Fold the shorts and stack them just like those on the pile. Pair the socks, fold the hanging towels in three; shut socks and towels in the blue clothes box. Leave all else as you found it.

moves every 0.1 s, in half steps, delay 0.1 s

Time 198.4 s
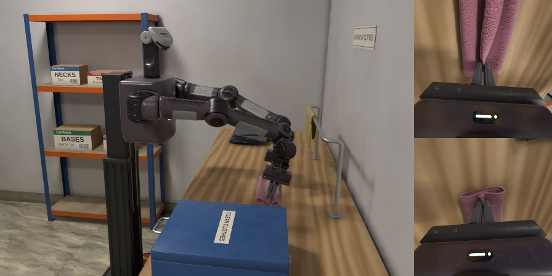C515 R564666615474597505405474517004e508573609 L574665670475597505405474517004e524572696

L490498506
L488498506
hold
hold
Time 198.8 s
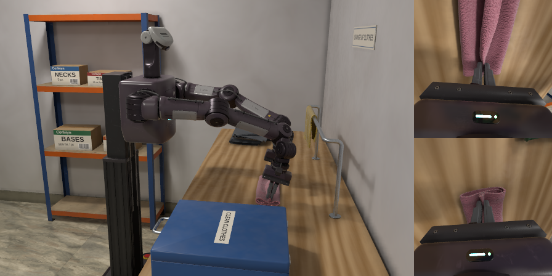C515 R564666615474597505405474517004e508573609 L573665670475597505405474517004e524572698

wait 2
R492496498498500499510 L494498504501500498510
R492494498499500497512 L494496504499500497513
R492494498500500496500 L496496503499500497500
R494494499498502495518 L496496503500500496519
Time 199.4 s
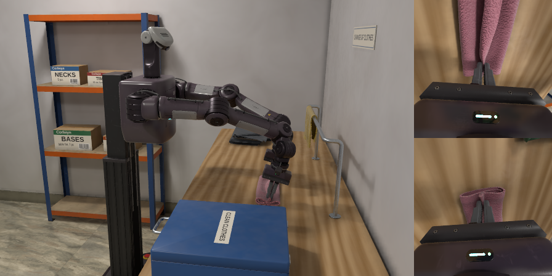C515 R564665615476597504405475517009e508572607 L573665671476597504405476517004e525571699

R496496498498502495500 L497496501499500493500
R498496499499500493506 L502496501499500493508
R500496500499500493500 L502496501498500495500
R503496499499500493500 L503496499497500492500
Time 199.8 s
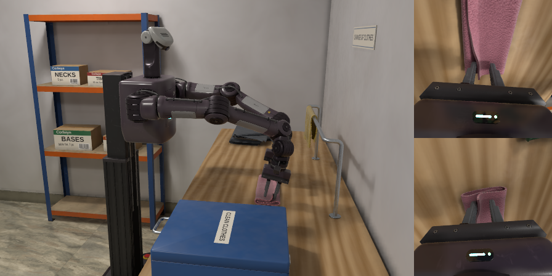C515 R565664615480598503404480518028e508569601 L575665670480598504404480517029e526569703

R508498497498500490500 L509498500498500490500
R515498496497500488500 L513498500499500488500
R518498495498500486500 L517498497497500488500
R518498495498500486500 L519498498496500485500
